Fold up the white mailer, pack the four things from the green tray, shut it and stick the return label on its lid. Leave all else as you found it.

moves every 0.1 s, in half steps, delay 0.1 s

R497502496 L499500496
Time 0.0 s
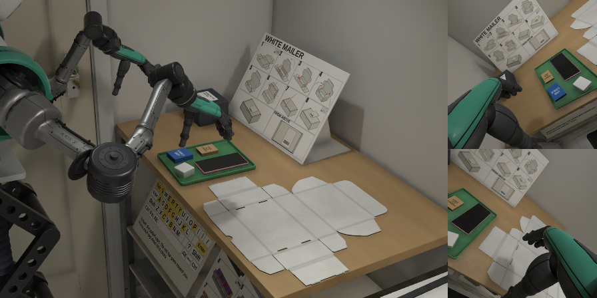C529 R491706629500600499587500550096t515488623i521606624m504606625r487607622l472604602e448678534 L440698692501600500413501450096t515512623i521394624m504394625r487393622l472396602e366715689

hold
R496504499503500504500
R492506503507502507500
R488510510510502512500
R482512515513502518500e510508525
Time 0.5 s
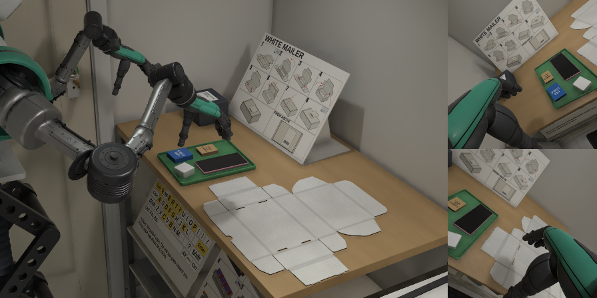C529 R489706630496600502587502549096t515488623i521606624m504606625r487607622l472604602e447679534 L440698692501600500413501450096t515512623i521394624m504394625r487393622l472396602e366715689

R477512520518504525500e510506523
R474510525521508531500e510510525
R468510530524510536500e511512527
R463506535529512540500e508514525
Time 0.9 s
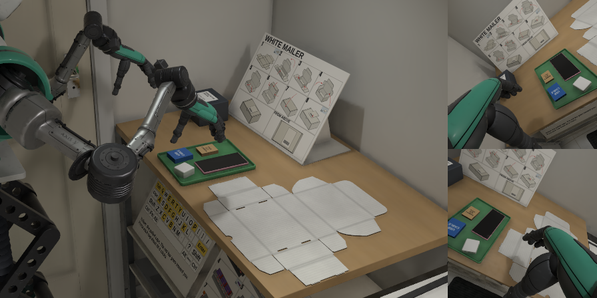C529 R483708637477596517588514546096t515488623i521606624m504606625r487607622l472604602e448679535 L440698692501600500413501450096t515512623i521394624m504394625r487393622l472396602e366715689

R462498539532514547500e506516525
R460490541533516553500e509516527
R463482543534520559500e509514527
R467472544535522565500e507516527
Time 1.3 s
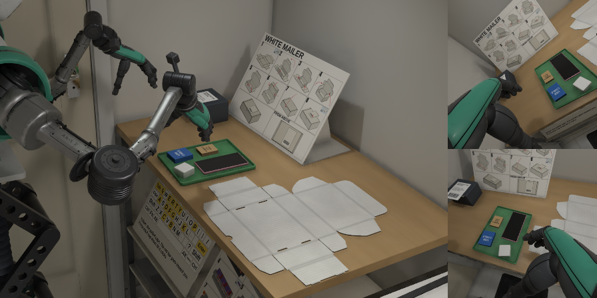C529 R474706647448575541584535542096t515488623i521606624m504606625r487607622l472604602e448681536 L440698692501600500413501450096t515512623i521394624m504394625r487393622l472396602e366715689

R475460543538526571500e507514527
R487452541537530577500e506516525
R500444536537532585500e507516527
R516436532537534589500e505516528
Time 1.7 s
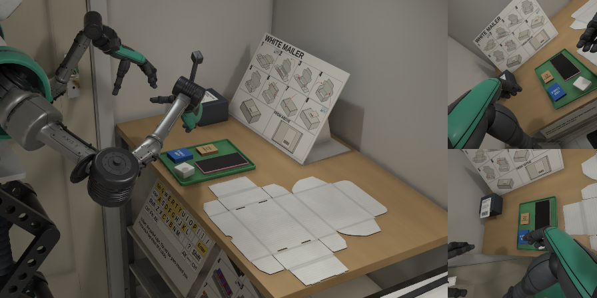C529 R469695659432524569563566540096t515488623i521606624m504606625r487607622l472604602e447684538 L440698692501600500413501450096t515512623i521394624m504394625r487393622l472396602e366715689

R533434525536534595500e504516526
R551436516535534600500e504516526
R572442506534536604500e504516526
R593448497533536610500e504516526
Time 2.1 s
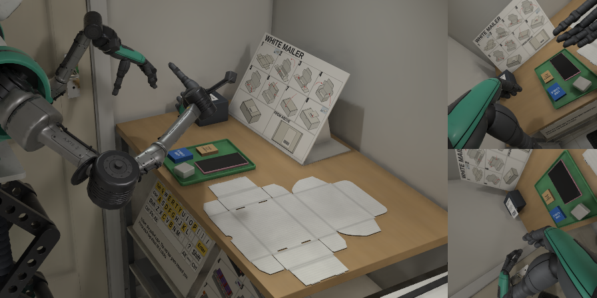C529 R479678665459461582518585549096t515488623i521606624m504606625r487607622l472604602e447687540 L440698692501600500413501450096t515512623i521394624m504394625r487393622l472396602e366715689

R622454488538542617500e505516530
R649452479542552617500e507514531
R655458468543556612500e510510535
R644476453547554608500e510506535
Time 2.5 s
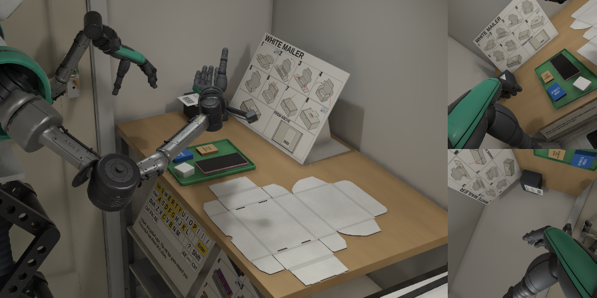C529 R510666662535435567472561574096t515488623i521606624m504606625r487607622l472604602e447690544 L440698692501600500413501450096t515512623i521394624m504394625r487393622l472396602e366715689

R630496444548552605500e510504535
R617522436550548603500e510504535
R598542433553546601500
R576562434553546599500
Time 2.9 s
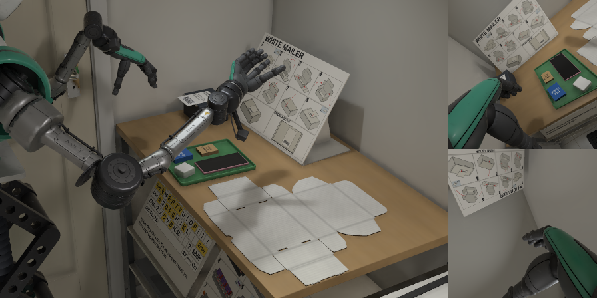C529 R540668649593472523478506597096t515488623i521606624m504606625r487607622l472604602e448691548 L440698692501600500413501450096t515512623i521394624m504394625r487393622l472396602e366715689

R552574438553544597500e510504535
R529582444552544593500e510502533
R512582451551544587500e508504537
R500574453548544581500e508502537
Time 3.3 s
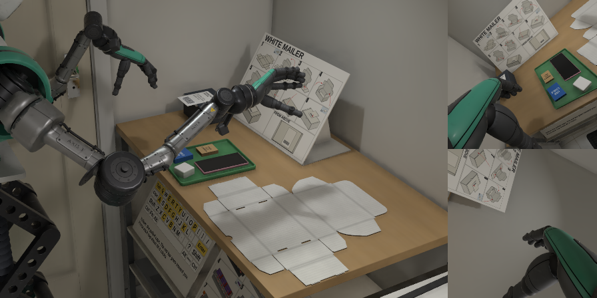C529 R551687636591540492523466591096t515488623i521606624m504606625r487607622l472604602e448692551 L440698692501600500413501450096t515512623i521394624m504394625r487393622l472396602e366715689

R497558446543546574500e510498535
R497540444538544567500e514492536
R489528461531534564500e520480537
R479516493521518555500e525470538
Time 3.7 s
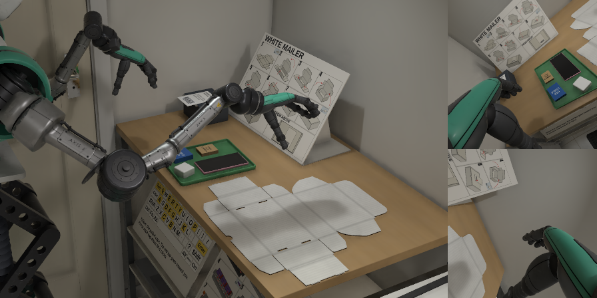C529 R549700625553584487569467565096t515488623i521606624m504606625r487607622l472604602e450690555 L440698692501600500413501450096t515512623i521394624m504394625r487393622l472396602e366715689

R472510515514504546500e526466536
R469504523511498539500e524466534
R471500521508498533500e520468533
R472496515507498527500e517470528
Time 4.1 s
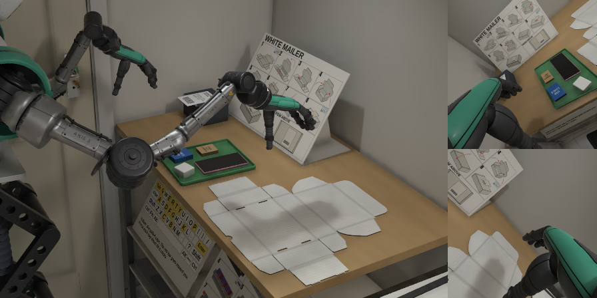C529 R541702629521598495580486559096t515488623i521606624m504606625r487607622l472604602e454684559 L440698692501600500413501450096t515512623i521394624m504394625r487393622l472396602e366715689

R473496511506498523500e514474524
R479496508505498519500e512478524
R485494507505498515500e510482525
R487496504504498512500e508486523
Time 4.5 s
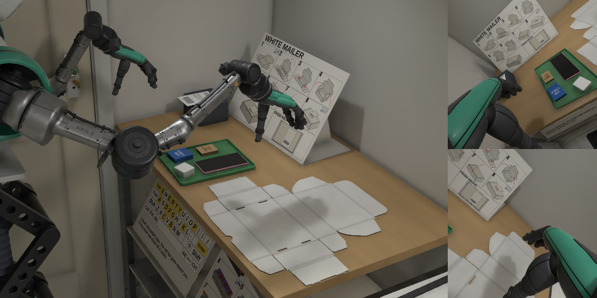C529 R536701632504600499580497559096t515488623i521606624m504606625r487607622l472604602e456680560 L440698692501600500413501450096t515512623i521394624m504394625r487393622l472396602e366715689

R492498499501498508500e506488521
R496500499
hold
hold
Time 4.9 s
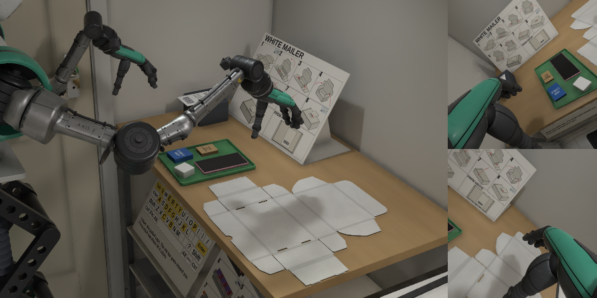C529 R534701633500600499580501560096t515488623i521606624m504606625r487607622l472604602e457678561 L440698692501600500413501450096t515512623i521394624m504394625r487393622l472396602e366715689

hold
hold
R497504494
R497504492
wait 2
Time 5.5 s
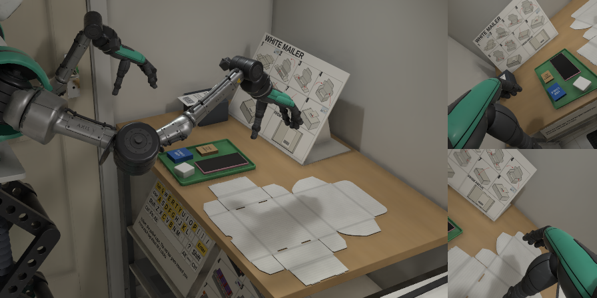C529 R534701633500600499580500560096t515488623i521606624m504606625r487607622l472604602e456679560 L440698692501600500413501450096t515512623i521394624m504394625r487393622l472396602e366715689

hold
R499510496 L499508496
R499524496e502526524 L500522498e493516517
R499540496e505550528 L500536498e494526546
R500554498e507564527 L502550498e491530564
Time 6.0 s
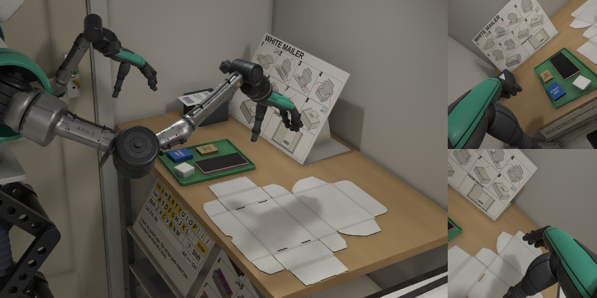C529 R534706633500600499580500560096t515488623i521606624m504606625r487607622l472604602e456685561 L439703692501600500413501450096t515512623i521394624m504394625r487393622l472396602e365718693

R502556498e506562525 L502554500e485528565
R500556498e506558523 L502552498e485528557
R497546496e510550521 L499542496498500500500e492528546
R497540494e510548521 L497540496e495526541
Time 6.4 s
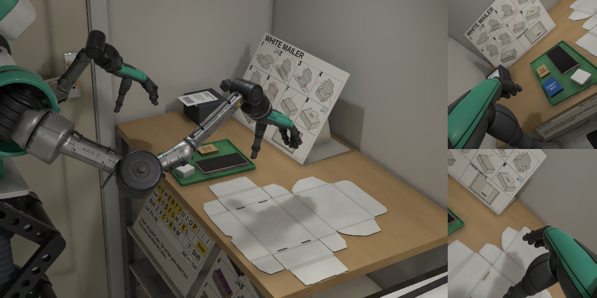C529 R534717633500600499580501560096t515488623i521606624m504606625r487607622l472604602e457699562 L440714692501600500413500450096t515512623i521394624m504394625r487393622l472396602e363724704

R499538494e512548520 L497538496e494526539
R500540498500500502500e512548520 L499538496e496526539
R500500500500500500500e503494516 L500500500
hold
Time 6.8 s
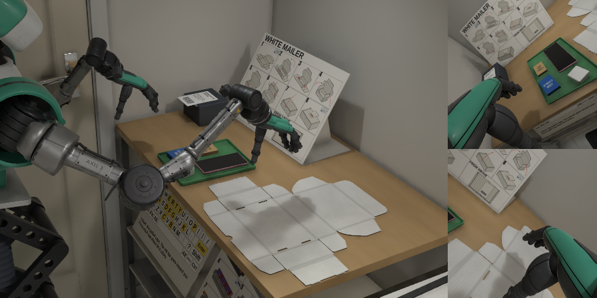C529 R534719633500600500580500560096t515488623i521606624m504606625r487607622l472604602e458703562 L440717692501600499413500450096t515512623i521394624m504394625r487393622l472396602e364727707

hold
hold
hold
hold
B499496499
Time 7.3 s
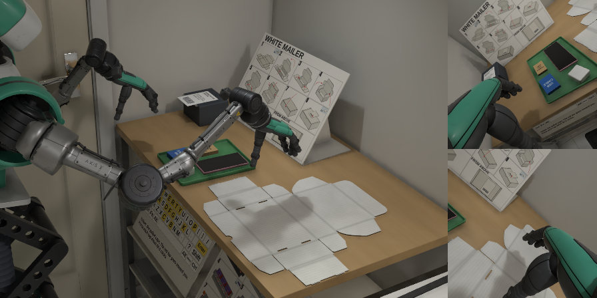C529 R534721633500600499580500561096t515488623i521606624m504606625r487607622l472604602e457704562 L440718692500600499413500450096t515512623i521394624m504394625r487393622l472396602e364727707

B496488496
L501500492 B493478493
B490469490
B488461488
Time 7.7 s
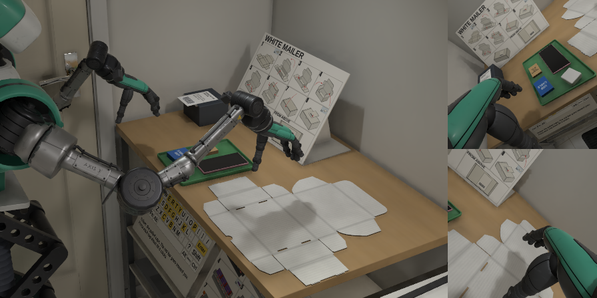C529 R536721621500600499581501559096t515488623i521606624m504606625r487607622l472604602e458704551 L443718682501600499412500452096t515512623i521394624m504394625r487393622l472396602e368727698

B486456486
B485453485
B484452484
B485452484
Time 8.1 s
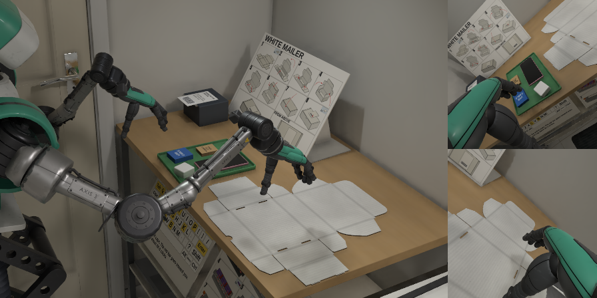C529 R541721591500600500583500555096t515488623i521606624m504606625r487607622l472604602e460704528 L450717655501600500410500456096t515512623i521394624m504394625r487393622l472396602e374727677

B487457486
B489465489
B491473492
B494482494
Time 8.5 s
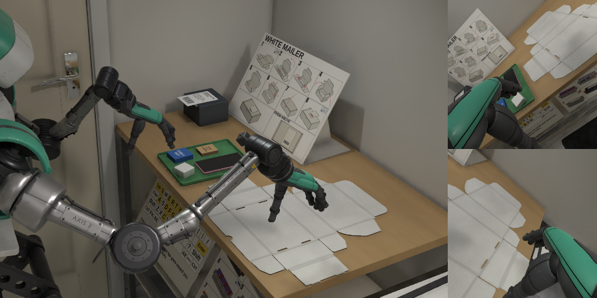C529 R544722568499600500585501552096t515488623i521606624m504606625r487607622l472604602e461704509 L456718636500600499409500459096t515512623i521394624m504394625r487393622l472396602e380728660

B497492497
hold
R497502509
hold
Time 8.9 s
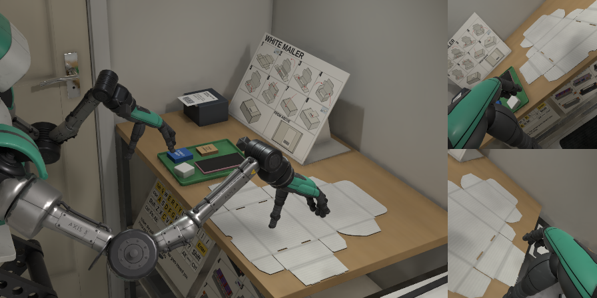C529 R543721566500600500585501552096t515488623i521606624m504606625r487607622l472604602e460704506 L456718634500600499408500460096t515512623i521394624m504394625r487393622l472396602e380727658

hold
hold
hold
hold
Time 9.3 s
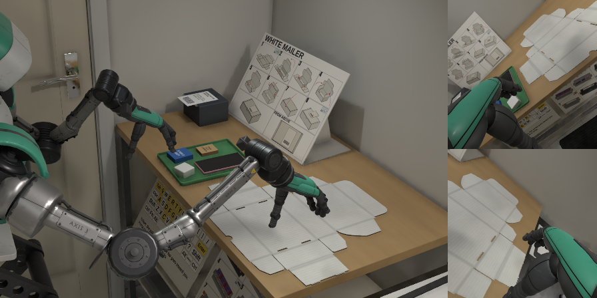C529 R544721565500600500585501552096t515488623i521606624m504606625r487607622l472604602e460704506 L456718634500600499408500460096t515512623i521394624m504394625r487393622l472396602e380728658

hold
hold
hold
Lt500502500i500497499m500499500
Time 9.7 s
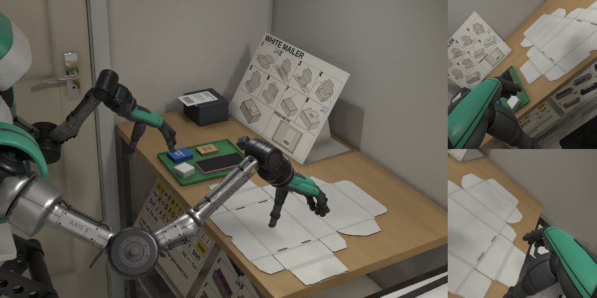C529 R544721566500600499585501552096t515488623i521606624m504606625r487607622l472604602e460704506 L456718634500600499408500460096t515512623i521394624m504394625r487393622l472396602e380728658

Lt500509496i500489495m500493497r500497498l500499499
Lt500517490i500481488m500485490r500489494l499493495
Lt501519487i500482487m500483488r500485491l499489492
Lt504516488i500486488m500484488r500484489l498482484
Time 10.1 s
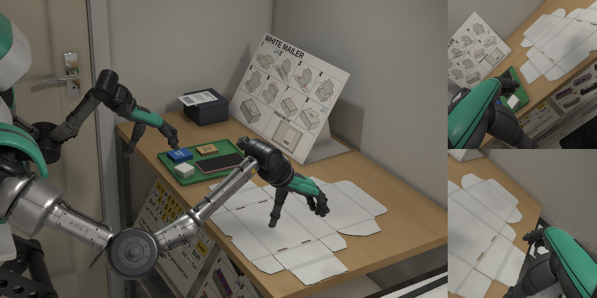C529 R544721566500600500585501552096t515488623i521606624m504606625r487607622l472604602e460704506 L456718634500600499408500460096t515525617i521381617m504383619r487386618l472394601e380728658

Lt500508492i500493492m500489491
Lt500504496r500494494l499492492
Lt497501499m500498498r500495495
Lt499500500i500499500r500496496l499496496
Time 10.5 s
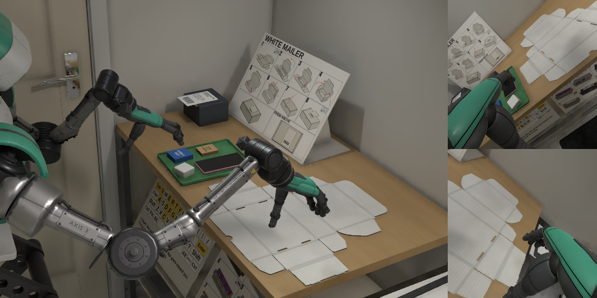C529 R544721566500600500585501552096t515488623i521606624m504606625r487607622l472604602e460704506 L456718634500600499408500460096t516536607i521371607m504370608r487372607l470378588e380728658

Rt500498500i500503499m500501500 Lt499500499l499497496
Rt500491496i500511495m500507497r500503498l500501499 Lt500500499
Rt500484491i500518489m500515491r500509495l499507496
Rt503480486i500518487m500516488r500519488l499511492
